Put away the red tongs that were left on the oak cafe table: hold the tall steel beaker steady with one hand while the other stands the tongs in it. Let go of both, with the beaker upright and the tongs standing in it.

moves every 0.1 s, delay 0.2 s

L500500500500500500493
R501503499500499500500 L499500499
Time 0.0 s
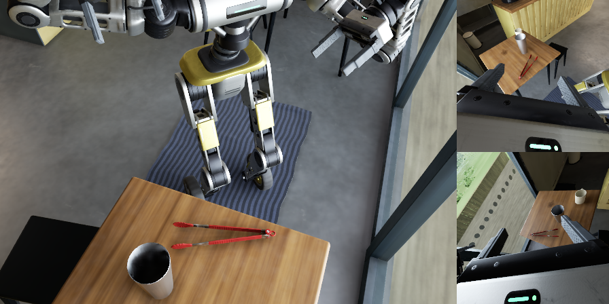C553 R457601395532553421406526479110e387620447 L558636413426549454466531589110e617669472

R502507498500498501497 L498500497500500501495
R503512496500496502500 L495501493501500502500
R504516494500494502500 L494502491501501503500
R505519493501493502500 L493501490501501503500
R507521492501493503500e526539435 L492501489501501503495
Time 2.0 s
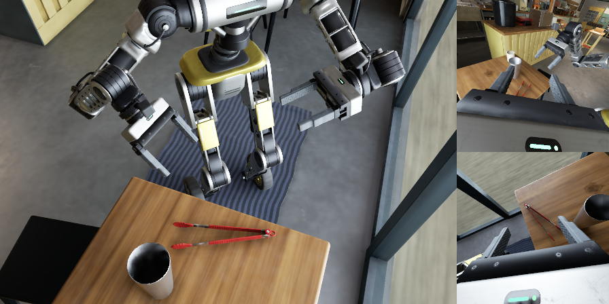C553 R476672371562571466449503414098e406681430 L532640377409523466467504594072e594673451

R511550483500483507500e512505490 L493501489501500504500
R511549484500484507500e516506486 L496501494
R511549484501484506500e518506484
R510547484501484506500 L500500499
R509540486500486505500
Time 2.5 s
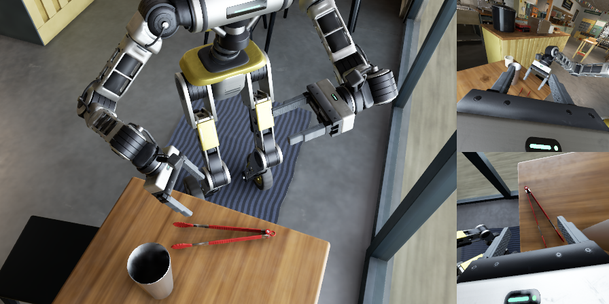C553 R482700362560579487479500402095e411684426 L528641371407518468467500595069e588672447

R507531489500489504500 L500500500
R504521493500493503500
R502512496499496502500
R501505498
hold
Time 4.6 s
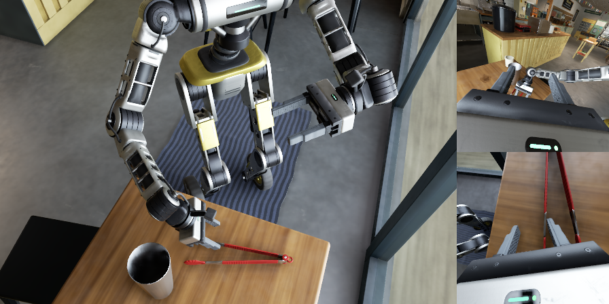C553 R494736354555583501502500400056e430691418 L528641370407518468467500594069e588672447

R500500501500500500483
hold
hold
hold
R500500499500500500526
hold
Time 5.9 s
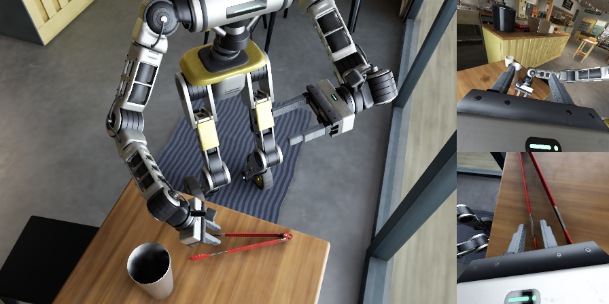C553 R494736354555583501501500400030e430691418 L528641370407518468467500594069e588672447

R500483500
R501478498500499500540
R504475495500498500538
R509476492500496500500
R512480489500495500500
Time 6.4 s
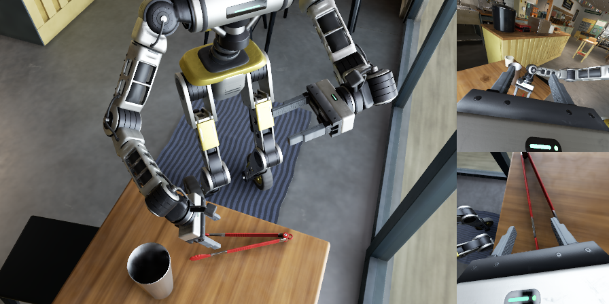C553 R494729354555583501502500400072e429689416 L528641370407518468467500594069e588672447

R511486489500495500500
R507491492500496500500
R504495495
hold
hold
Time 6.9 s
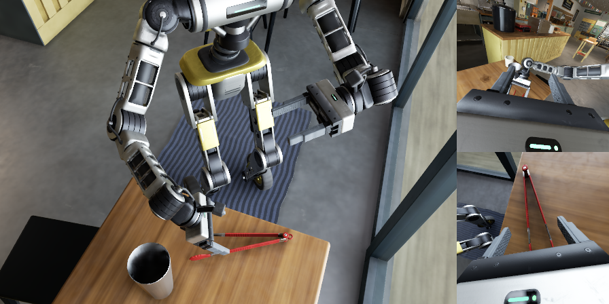C553 R499720349555583506510500400095e435685409 L528641370407518468467500594069e588672447

hold
R501503500
R503506500
R506512500
R508517500499499500500
R509520500
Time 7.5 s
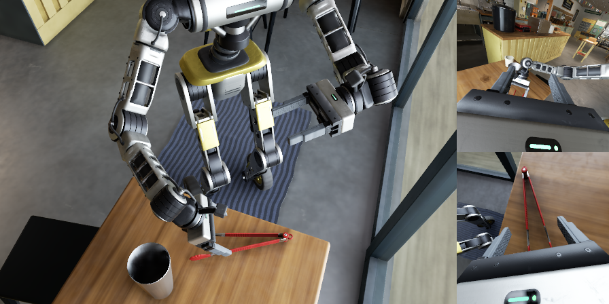C553 R500720349555583506510500401095e436685408 L528641370407518468467500594069e588672447

R509521501
R508520501
R507518501e510507503
R504514500
R502511500500501500460
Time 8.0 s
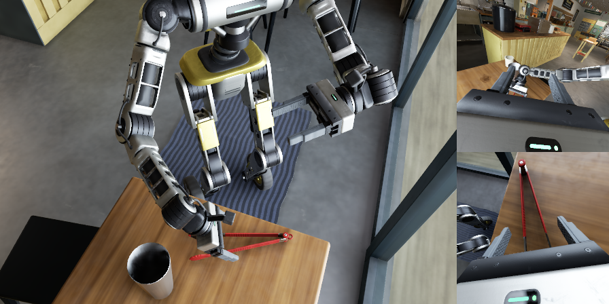C553 R505731349555583506511499401095e440687409 L528641370407518468467500594069e588672447

R500507500500500500460
R500504500500500500460
R501501500500500500460
R500501500500500501460
R500501500500500500490
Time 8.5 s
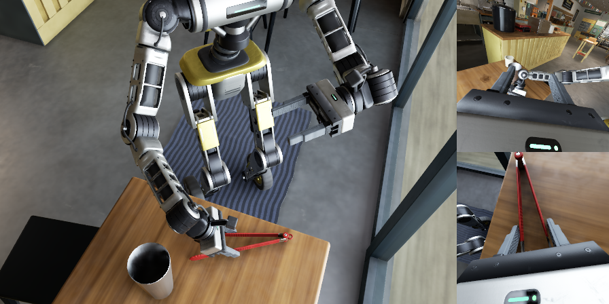C553 R506736349555583506511499401053e442689410 L528641370407518468467500594069e588672447

R500501500500500500493
R500501500500500500493
R500501500500500500495
R500501500500500500495
R500501500500500500495
hold
R500500500
R500498500
R500494500
R500484501500500499500
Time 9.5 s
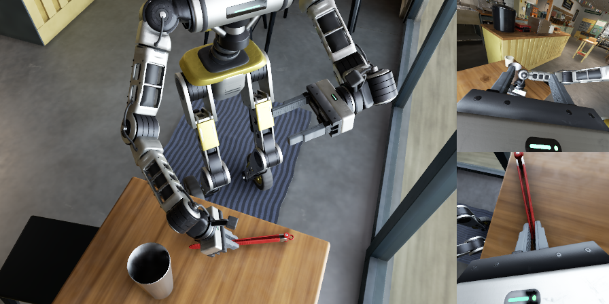C553 R506736349555583505510499401010e442689410 L528641370407518468467500594069e588672447

R499475503501499497500
R499466506501499494500
R499459510502498491500
R498454513503497488500e487499504
R498451515504497485500e489501506
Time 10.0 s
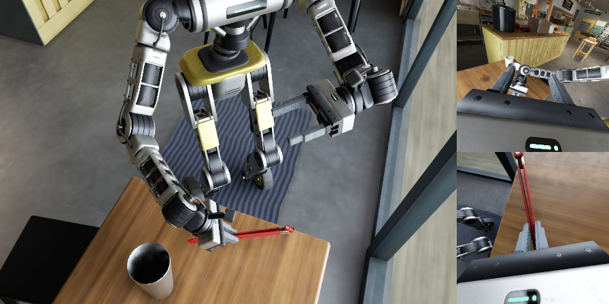C553 R506726350559581506511500401010e439688410 L528641370407518468467500594069e588672447

R497451515504497484500
R497452513504497483500
R497454511504497483500
R497456509504496483500
R496459507504496483500
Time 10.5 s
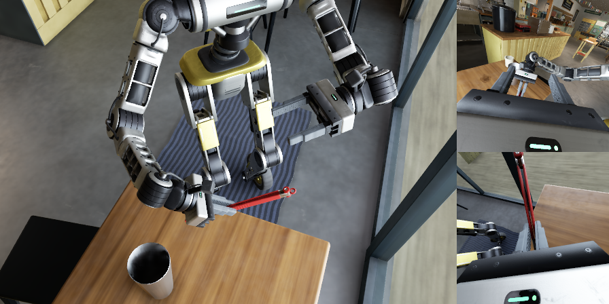C553 R504700358577562514516502401010e432687412 L528641370407518468467500595069e588672447

R496463504504497482500e506504501
R496471503505497482500
R496478502505497483500
R495484499504497483500
R495490498503497482500
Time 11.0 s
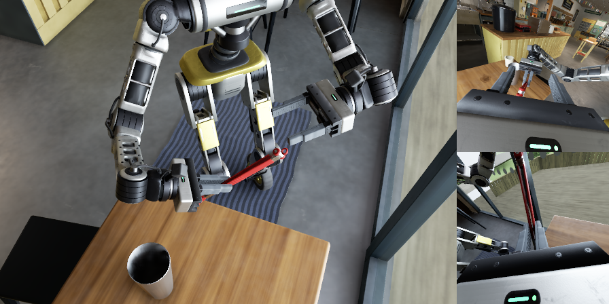C553 R502679361592532523524503403010e433688413 L528641370407518468467500594069e588672447

R495493498504497482500
R495494498504497484500
R496494498503497486500
R497495498502498489500
R498497499502498492500
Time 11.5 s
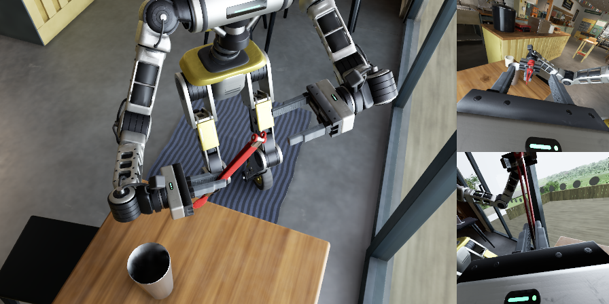C553 R499673360595499530530501405010e438691414 L528641370407518468467500594069e588672447

R498498499501499495500
hold
hold
hold
L497501499
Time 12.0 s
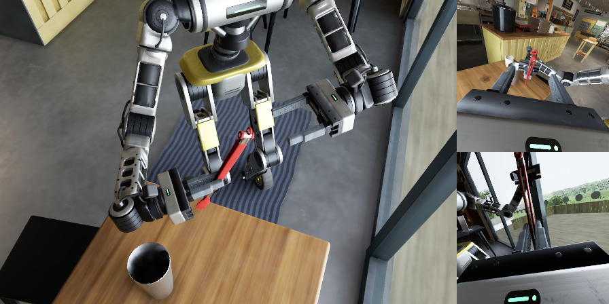C553 R498672360594485532532499405010e441691413 L528641370407518468467500594069e588672447

L493503498
L487505496
L482508494
L477510492
L474511491
L473512491499500501500
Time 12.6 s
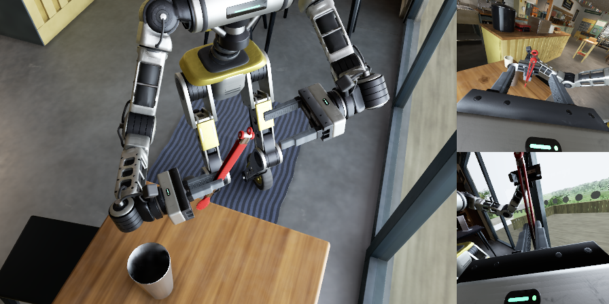C553 R498672360594486532532500405010e441691413 L522643369407518468467500595069e585672446

L474512491e480503495
L476509491e481501495
L478507492
L483505494
L487503496500500500460
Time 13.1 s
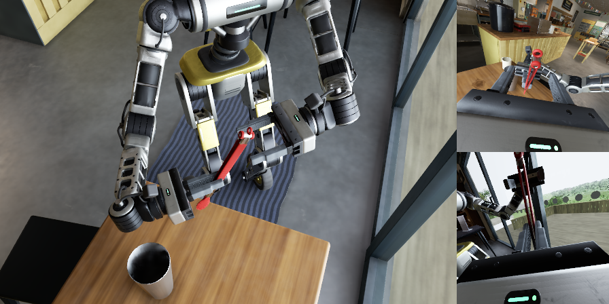C553 R498672360594486532532500405010e441691413 L508649364407516468468501595069e575673443

L492502498500500500460
L495501498500500500460
L498500499500500500471
L499500500
hold
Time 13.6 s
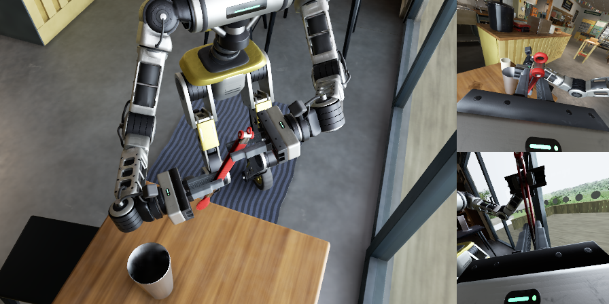C553 R498672360594486532532499405010e441691413 L502651361407516468468501595014e571673442

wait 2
R501500500500500500540
R501500500500500500540
R501499500501500500540
R500500501501500501533
hold
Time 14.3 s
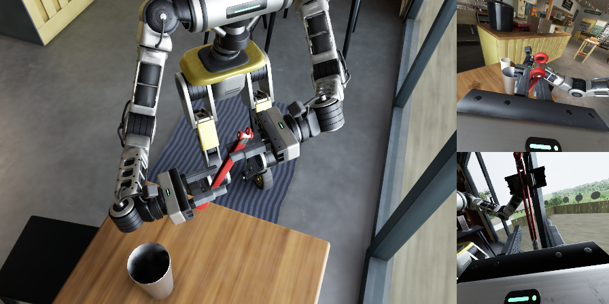C553 R498672360594485532532499405051e441691413 L502651361407517468468501595014e571672442

R500500500500500500500
R499500499
R497500499
R493501498500500500503
R486502495
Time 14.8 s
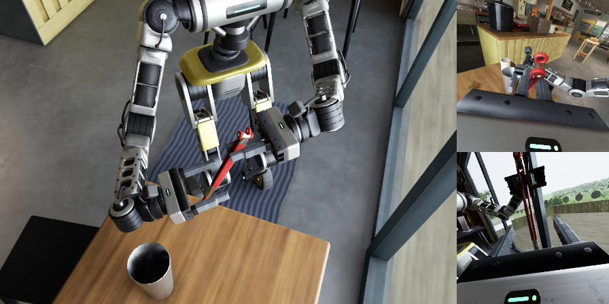C553 R498672360594485532532500405079e441691413 L502651361407517468468501595014e571672442

R479503493500501500505 L501499500
R473505491500503501500 L502496501
R470507489500505503504e479490499 L504492502500500499500
R469508488500508505500e475491502 L504486503501500497500
R469509487501511506504 L502481503502499494500
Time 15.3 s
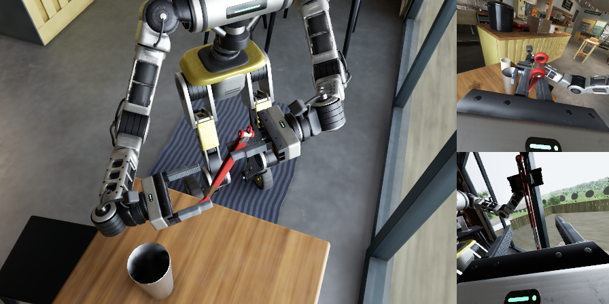C553 R489673357594486530530500405087e437689412 L502650362407517468468501595014e572672442

R469510486501514508500 L497477503504499490500
R469510487501515509505 L490476503505500487500
R469510487501516508500 L482480502506500485500
R469511486501516508504 L477485501506499484500
R469510486501516509500 L477491500505499486500
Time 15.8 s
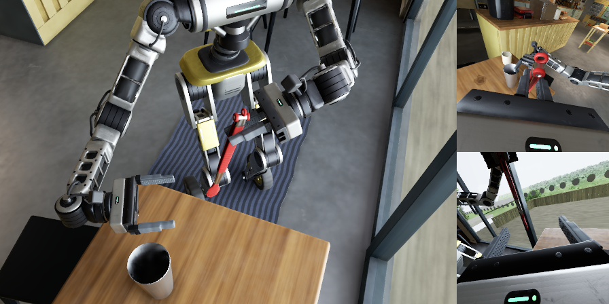C553 R470679349600499506506504400100e424686416 L500639363412535469467500595014e574660437

R469510487501516509504 L480495501504499488500
R468510487501515509500 L486498501503499492500
R468511487500515509500 L491500500502499496500e495485498
R468510487500516508500e489499513 L496501499501500498500
R469510487501515508500e491500512 L500500500
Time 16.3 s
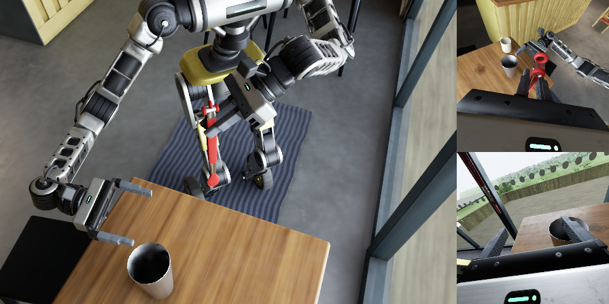C553 R452684341596516476475505403108e413684424 L490636364422556472466500594014e565642432

R473508489501513507500
R478506491501511506500
R485505494501508504500
R491503497500504502500
hold
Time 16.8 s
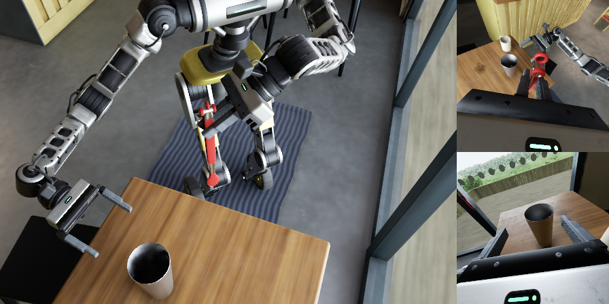C553 R438689336584528454452501412108e408683430 L489636363423557472466500594014e565640432

hold
hold
R502504498
R503510497
R506519494500501500500
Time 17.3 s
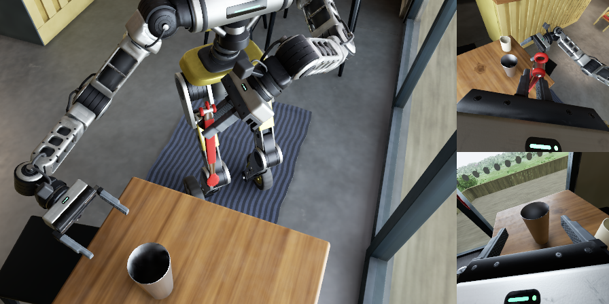C553 R436689335583529452450500413108e407683431 L489636363423557472466500594014e565640432

R509526492
R512531490
R513532489500500501500
R513529490
R512523492
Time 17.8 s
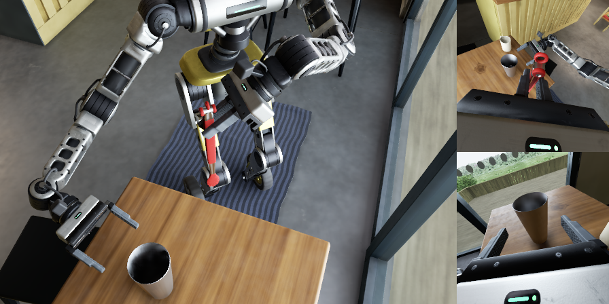C553 R441702331583529452450500414108e412686428 L489636363423557472466500594014e565640432

R509515495
R505509497
hold
hold
hold
